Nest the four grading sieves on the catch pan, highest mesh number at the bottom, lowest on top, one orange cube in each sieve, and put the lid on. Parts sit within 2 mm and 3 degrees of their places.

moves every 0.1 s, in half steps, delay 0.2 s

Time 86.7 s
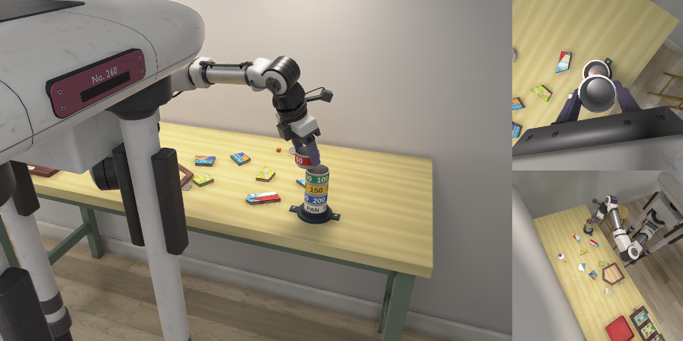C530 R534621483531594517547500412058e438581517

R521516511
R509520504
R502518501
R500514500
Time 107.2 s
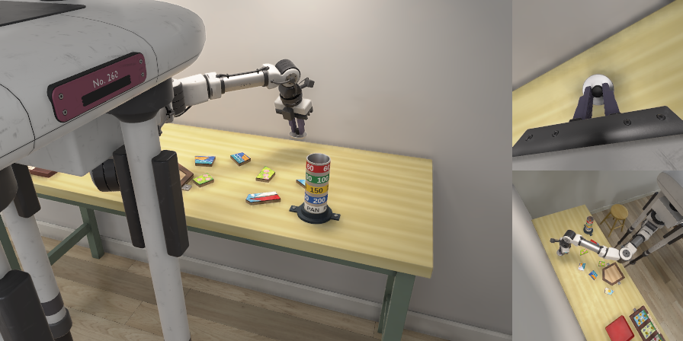C530 R534642574519593530583500445019e442594517

R499458402497510501500e470476498
R498464397497510501500e473474497
R497468394497512501500
R497470394497512501500
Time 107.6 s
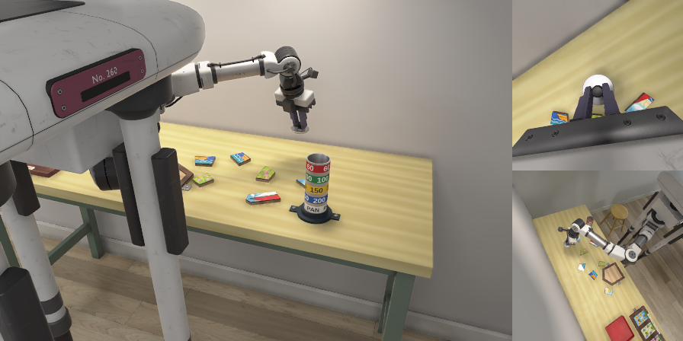C530 R534629551521594528579501438019e434586517

R499470395497512501500
R499468395499510502500e499478497
R499468395499510502500e503474497
R499468395500512500500e508476497
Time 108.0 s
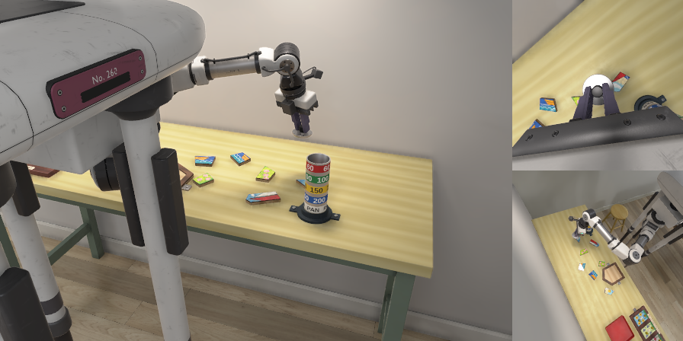C530 R534623532523594525574501432019e431584517

R499470395498512499500e510480498
R499470395498510499500e514476497
R499472395500510500500
R500478398500510500500
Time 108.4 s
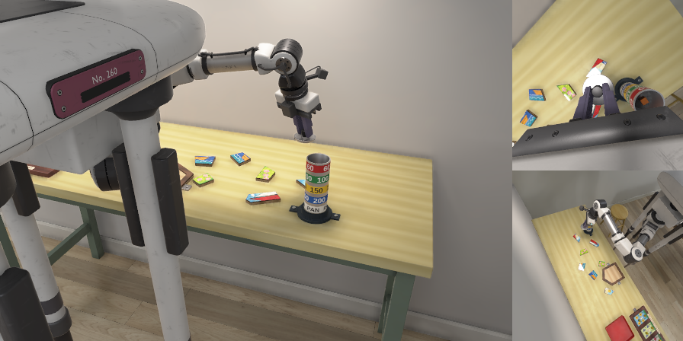C530 R534616506525594523567500426019e433577516

R500486409500508500500
R499494421500506500500e528482497
R499502441
R499506461
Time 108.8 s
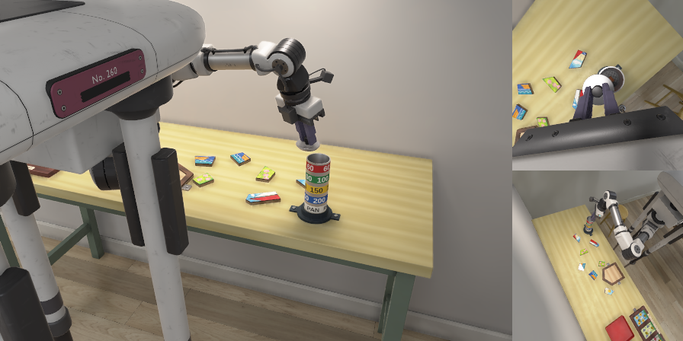C530 R534612486527594523563501422019e440573515

R500504480
hold
hold
hold
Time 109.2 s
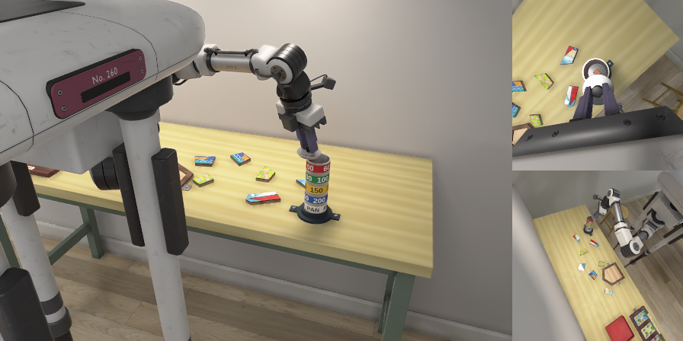C530 R534613481527594522563501422019e442572515

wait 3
R511502509
R524506519
R531510524
R529512523
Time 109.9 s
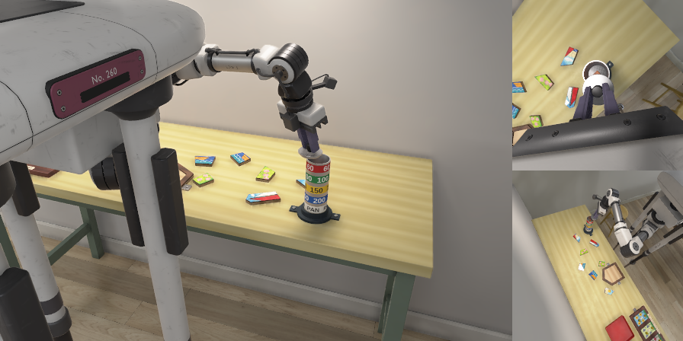C530 R536613482527594522562501422019e442572515

R520516515501502498500
R508522508
R501520503
R500514500
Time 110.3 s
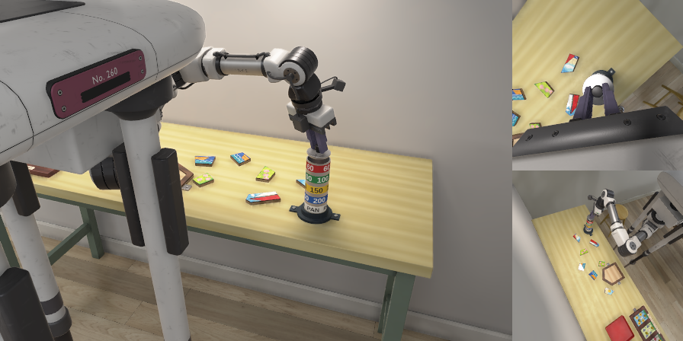C530 R541617486527594522562501422019e446575515

R500510500
R500510500e498496499
Re498496499
hold
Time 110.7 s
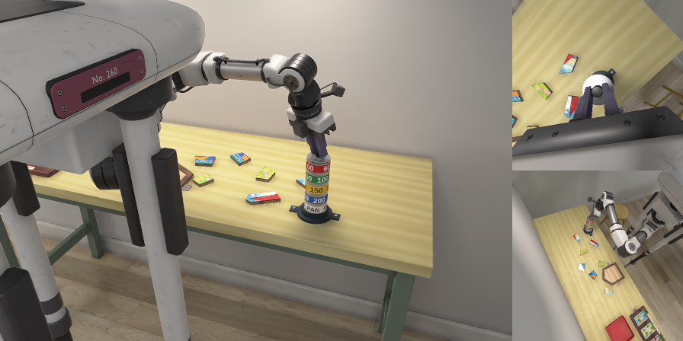C530 R541620487527594522562501421019e445576516

R500502500
hold
R500504500
R500514500
R500526500
R500532500
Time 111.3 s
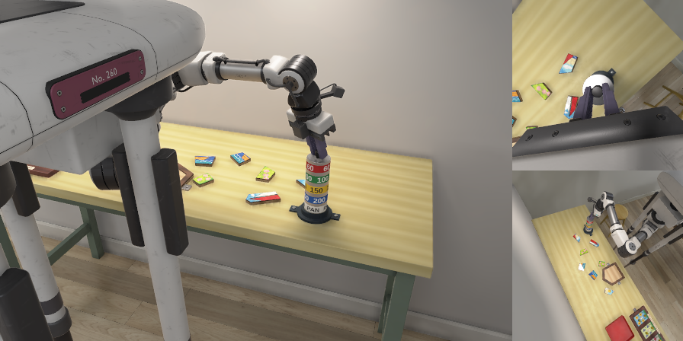C530 R541620487528593522562500421019e445576516

R500538500
hold
R498534499496500505500
hold
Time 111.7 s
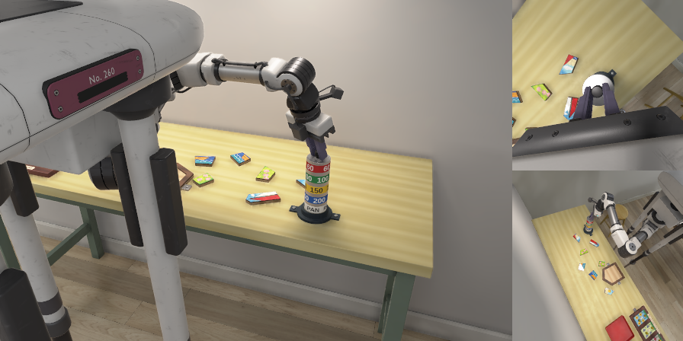C530 R541621487529593524562501422019e445577516

hold
R500520500
R500508500
R500504500
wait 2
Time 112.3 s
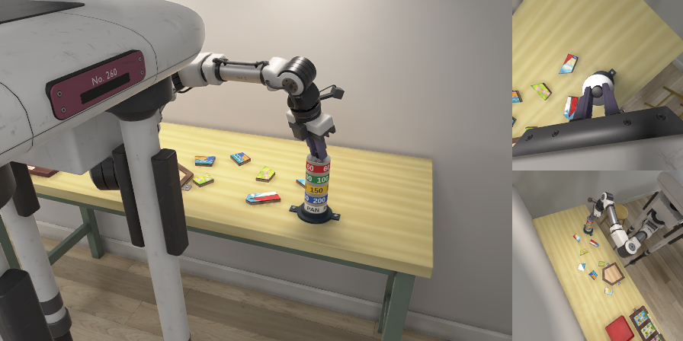C530 R541621487528593523562501422019e445577516

R500504500497500501532
hold
hold
hold
R500504500500500500500
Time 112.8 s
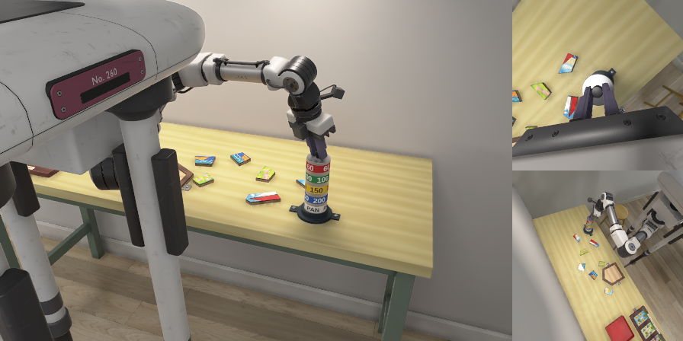C530 R541621487527594522562501422019e445577516

hold
R500496500
R500482500
R500460500
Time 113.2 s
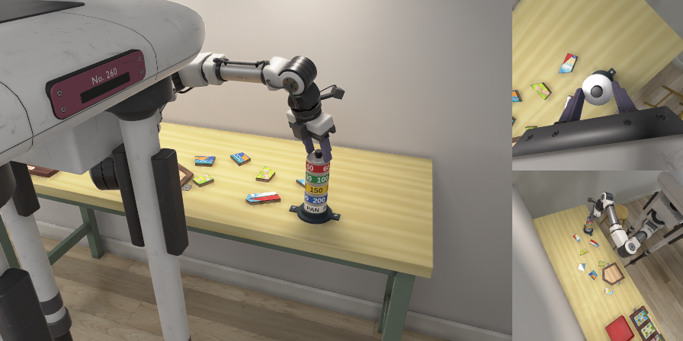C530 R541621486527594522562501422051e445577516

R496442498e499466493
R488432493e492462492
R475428487e486464492
R468430484e482464490
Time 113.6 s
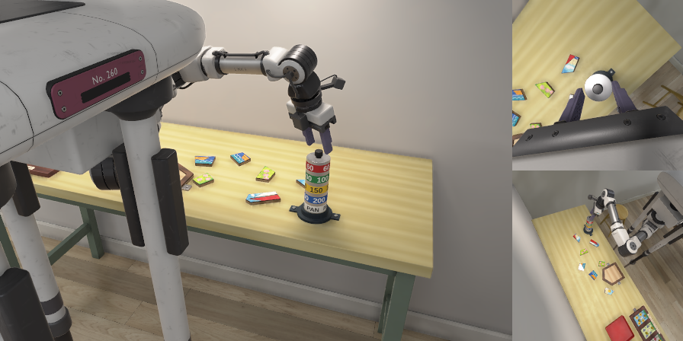C530 R540613486527594522562500421051e445573515

R467440481
R472454484
R481468489
R490480493
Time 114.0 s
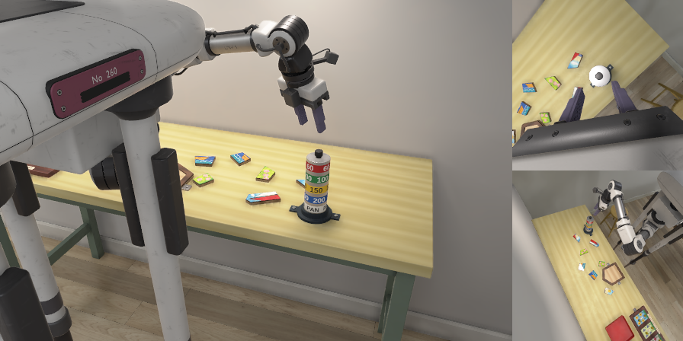C530 R534598483528594522562500421051e441566513

hold
R498500499
hold
hold
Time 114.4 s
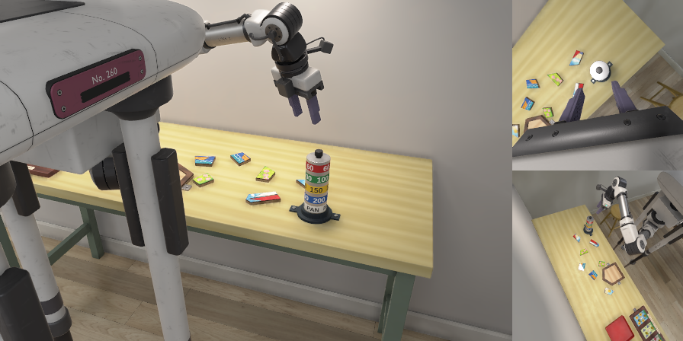C530 R531593481528594522562500421051e440564513

hold
hold
hold
hold
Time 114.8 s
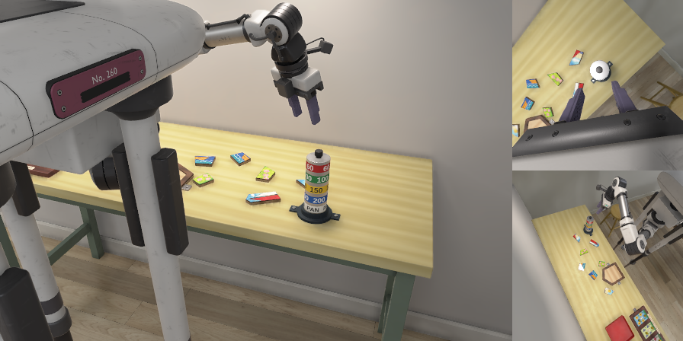C530 R531593481528594522562500421051e440564513

hold
hold
hold
hold
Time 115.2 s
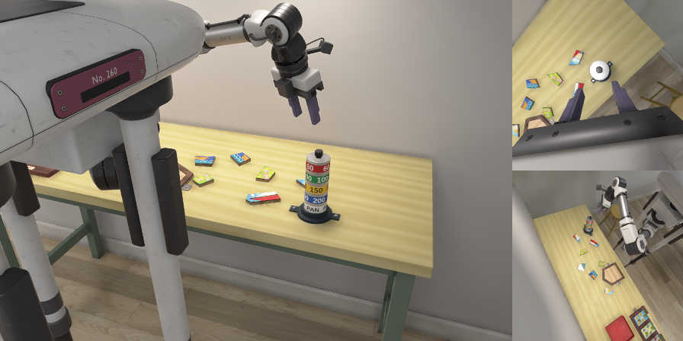C530 R531593481528594522562500421051e440564513

done
